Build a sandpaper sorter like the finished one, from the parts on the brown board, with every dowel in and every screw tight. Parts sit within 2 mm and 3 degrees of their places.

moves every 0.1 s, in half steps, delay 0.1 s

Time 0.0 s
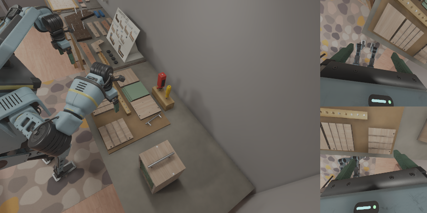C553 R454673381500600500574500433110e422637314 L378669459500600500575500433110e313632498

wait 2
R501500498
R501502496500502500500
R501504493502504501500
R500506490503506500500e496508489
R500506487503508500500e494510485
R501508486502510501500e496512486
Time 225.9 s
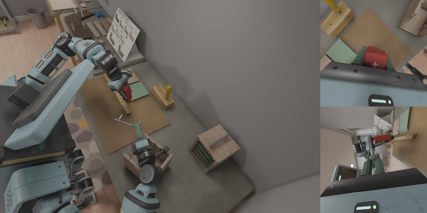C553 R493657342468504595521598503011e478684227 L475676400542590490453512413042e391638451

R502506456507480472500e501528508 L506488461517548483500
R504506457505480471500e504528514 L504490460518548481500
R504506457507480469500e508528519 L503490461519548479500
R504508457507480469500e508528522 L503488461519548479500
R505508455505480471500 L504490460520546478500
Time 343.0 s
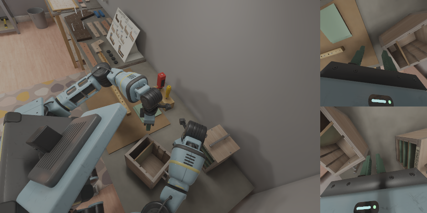C553 R545688331496600507588500548014e514653259 L505685362499600501494500400050e446647408

R463496539495504496500 L510530564500552500500
R463498539494506498500 L509540556500552500500
R463502539496506499500e485490537 L508552550501554498500
R463502539497504497500e485490531 L507558542501554498500
R464502538497504497500e485496534 L505562535500554500500
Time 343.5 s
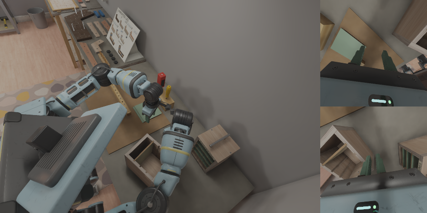C553 R535688342499600503590500544014e511650268 L508696378500600500447501415050e442655415

R472514531497504497500e489502530 L504564534500554500500
R478528524496504499500e492508519 L505566532500554500500
R485540516497504500500 L505566532500554500500
R490542512498504499500 L505560529500548500500
R494528508 L503536518501530498500
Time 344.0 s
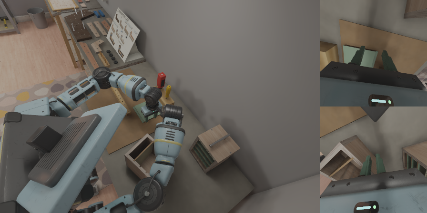C553 R529694349500600500592500540014e508652275 L509714387500600500413500451050e440665420

L501512506
L500500500500502500500
L501500498
hold
hold
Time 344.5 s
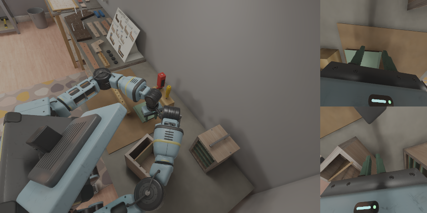C553 R528696349501600500592499540014e509653275 L509717389500600500409501460050e439668421

hold
B501502501
B503507505
B507515511
B510522516
B513527520
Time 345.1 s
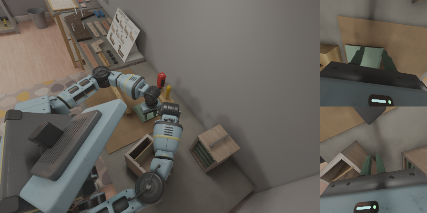C553 R527696357501600500591499542014e509653281 L507716395501600501410501457050e437668425

B514531523
B515533524
B515532523
B513530522
B511525519
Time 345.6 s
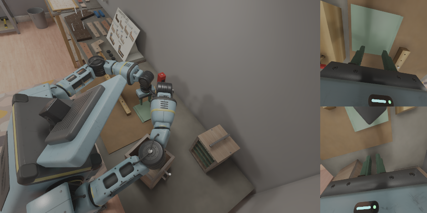C553 R521696387501600500587499549014e510653309 L498717424501600500414501450050e426668447

B509519514
B506512509
hold
hold
hold
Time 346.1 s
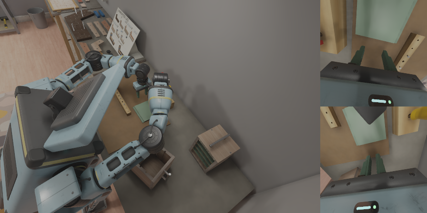C553 R517696400501600500585499553014e509653324 L493717436500600500416500446050e419668458

hold
hold
L499500502
hold
hold
hold
